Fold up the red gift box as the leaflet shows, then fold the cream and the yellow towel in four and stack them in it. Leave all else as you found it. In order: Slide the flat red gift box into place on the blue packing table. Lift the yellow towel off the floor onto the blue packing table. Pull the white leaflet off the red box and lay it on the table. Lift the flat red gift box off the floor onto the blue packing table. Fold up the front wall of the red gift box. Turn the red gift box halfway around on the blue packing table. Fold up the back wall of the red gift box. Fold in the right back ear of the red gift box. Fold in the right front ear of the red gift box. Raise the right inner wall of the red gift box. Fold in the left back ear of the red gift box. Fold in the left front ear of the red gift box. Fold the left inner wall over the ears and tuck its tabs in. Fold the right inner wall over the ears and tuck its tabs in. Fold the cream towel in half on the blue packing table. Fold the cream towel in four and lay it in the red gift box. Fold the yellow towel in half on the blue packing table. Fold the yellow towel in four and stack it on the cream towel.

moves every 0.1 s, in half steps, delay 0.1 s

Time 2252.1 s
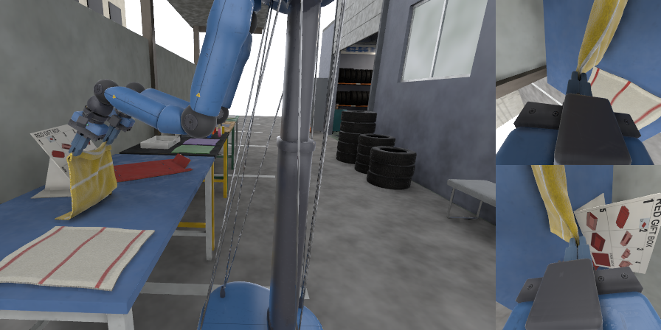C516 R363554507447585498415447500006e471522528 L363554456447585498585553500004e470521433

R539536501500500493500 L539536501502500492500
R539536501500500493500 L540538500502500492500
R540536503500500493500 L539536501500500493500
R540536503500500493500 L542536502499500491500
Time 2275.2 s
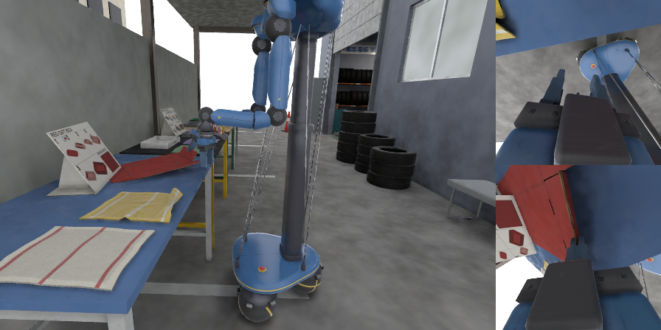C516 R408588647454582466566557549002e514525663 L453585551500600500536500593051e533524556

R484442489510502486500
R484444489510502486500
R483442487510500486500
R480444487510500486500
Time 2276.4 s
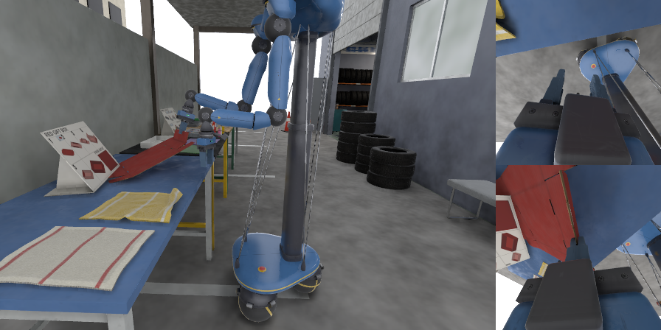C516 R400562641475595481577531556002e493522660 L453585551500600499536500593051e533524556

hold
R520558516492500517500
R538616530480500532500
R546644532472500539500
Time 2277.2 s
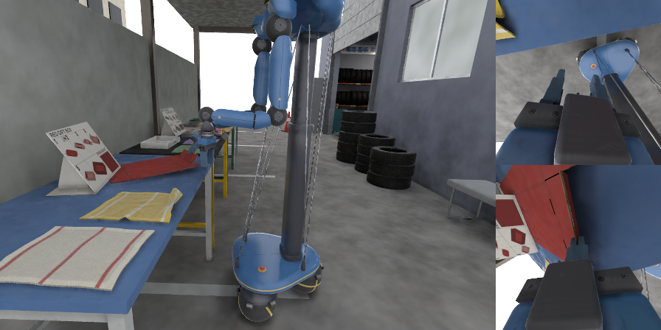C516 R409595648448577462561564546002e515525663 L453585551500600499536501593051e533524556

R475386480524500471500
R460348471530502462500
R448340462531502459500
R455378470523502469500
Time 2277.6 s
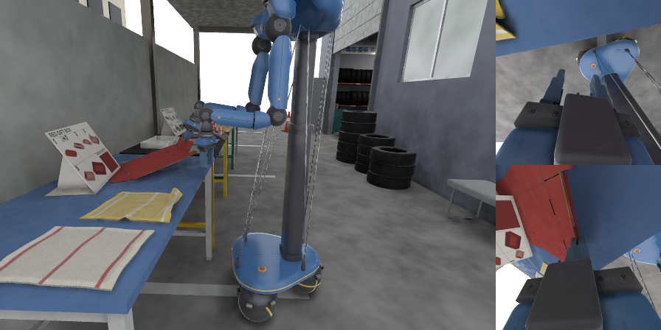C516 R402566642472594479575535556002e497523661 L453585551500600499536500593051e533524556

R477446486512502485500
R511534510496500509500
R541606531480500532500
R555644538470500543500
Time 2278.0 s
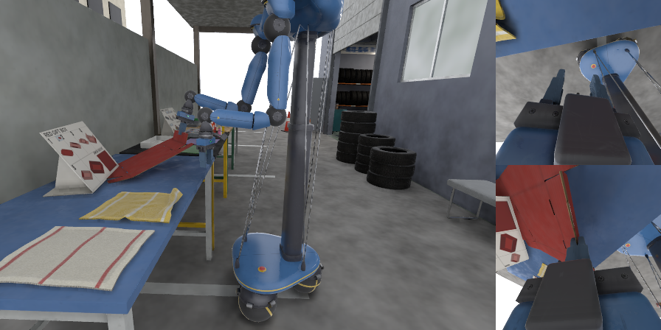C516 R402571643469592477574539555002e500523662 L452585550500600500536500593051e533525556

R548652531468500544500
R533626522476502534500
R515564512488502515500
R494488499504500495500
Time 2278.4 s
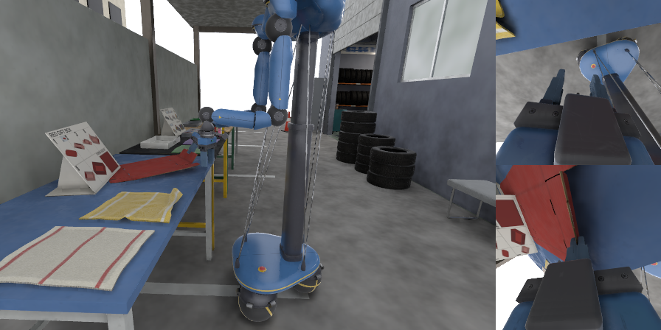C516 R409596648448576462561565545002e515525663 L453585551500600499536501593051e533524556

R480410484518500477500
R468358475527500464500
R453340466531502459500
R451360464529502463500
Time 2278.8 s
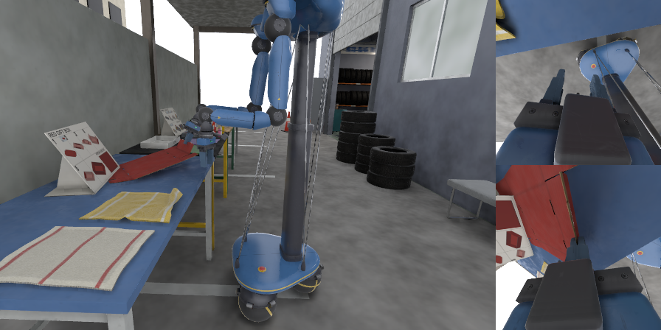C516 R403570643468592477574539555002e500523662 L453585551500600499536500593051e533524556

R467418478517502478500
R494494499502502499500
R530578521484500524500
R551634536474500540500
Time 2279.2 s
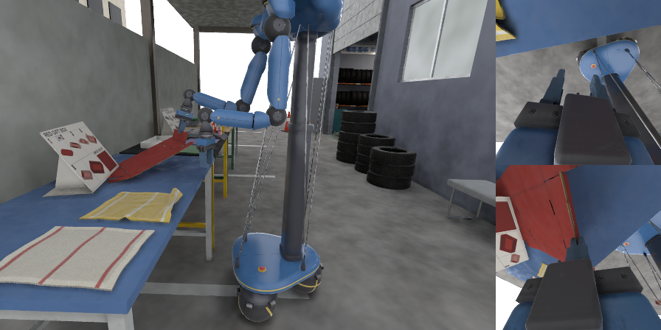C516 R401568642471593479575536555002e497523661 L452585550501600500536500593051e533524556

R553652535470500543500
R540642526471500537500
R521588515483502522500
R503522505498502504500
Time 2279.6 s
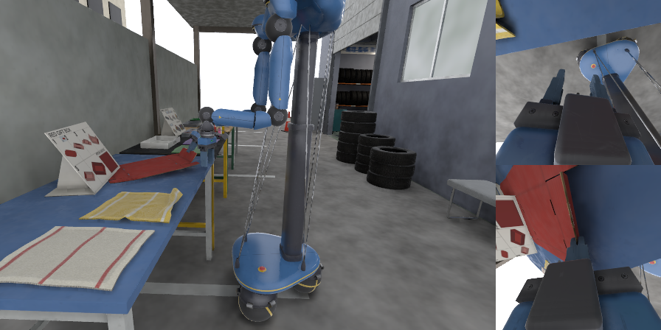C516 R410595647448577462561564546002e515525663 L454584551500600499536501593051e533524556

R482440490513500483500
R471374480525500468500
R459344469529500460500
R449344461531502459500
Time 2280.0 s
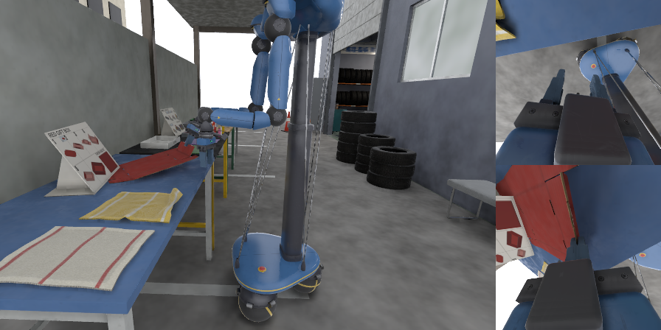C516 R404573644466591475573542554002e504524662 L453585551500600499536500593051e533524556

R460392471521502473500
R481460488
R516548514491500513500
R546618535476500534500
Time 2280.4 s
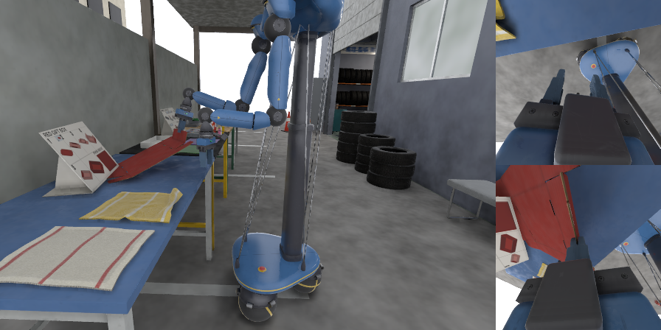C516 R399565641474595480576532556002e494522661 L453585550500600500536500593051e533524556

R557650537470500543500
R547652529470500543500
R528612518479502530500
R511552510491502513500
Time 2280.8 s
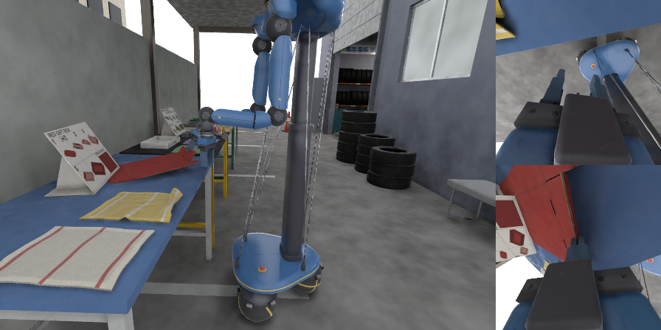C516 R409594647448577463562564546002e515525663 L454584551500600499536501593051e533524556

R491470496506500491500
R478398483520500471500
R464354473528502461500
R451340464531502459500
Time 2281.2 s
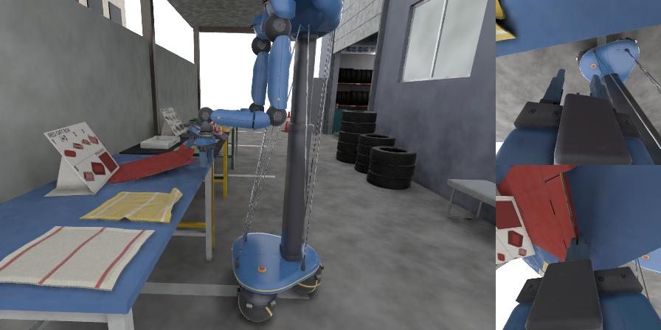C516 R405577644463589473571546553002e507524662 L453585551500600499536500593051e533524556

R453368466526502467500
R471430480514502481500
R502512503499502503500
R536592527482500528500
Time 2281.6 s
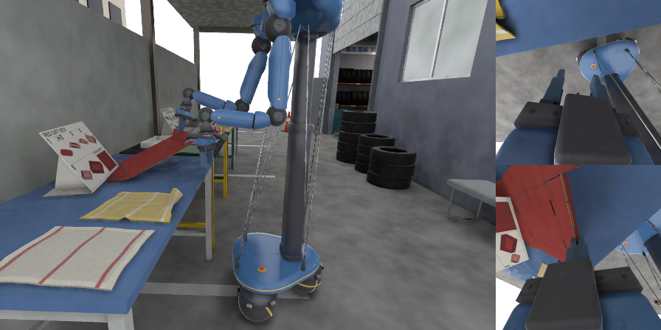C516 R398561640477596483577528557002e489520659 L453585550500600500536500593051e533524556

R554640537472500542500
R552654533468500544500
R537634524473500536500
R519576514486502519500
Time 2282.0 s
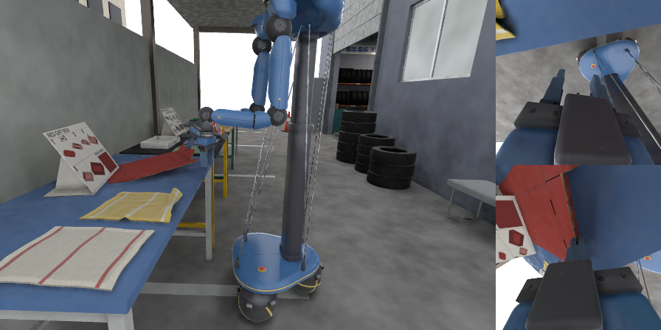C516 R409593647449578463562563547002e514525663 L454584551500600499536501593051e533524556

R498506501502502499500
R481424488515500479500
R470366479525500465500
R456342468531502459500
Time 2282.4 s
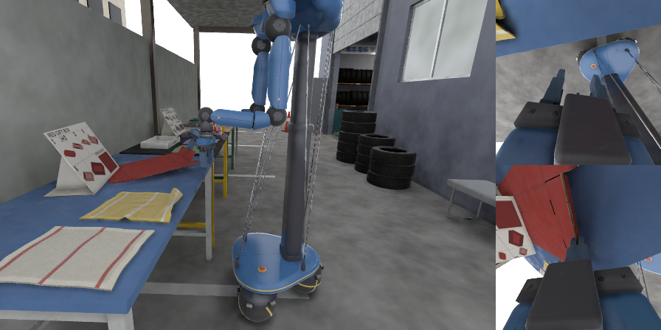C516 R406580645460587471569550552002e509524663 L453585551500600500536500593051e533524556

R448348462529502460500
R462404474520502475500
R489478493507502496500
R523564518488500519500
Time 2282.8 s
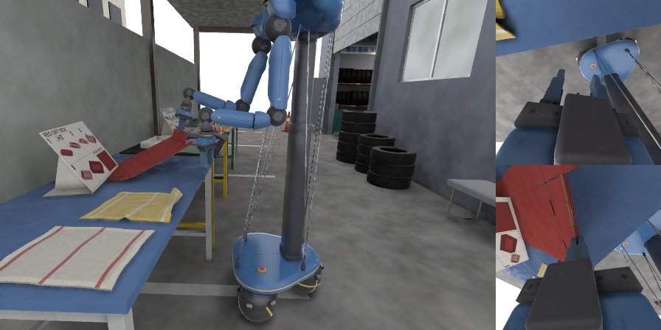C516 R399561640477596483577528557002e490521660 L453585550500600500536500593051e533524556

R549624536474500538500
R553650535468500544500
R543648527469500541500
R525602517481502526500
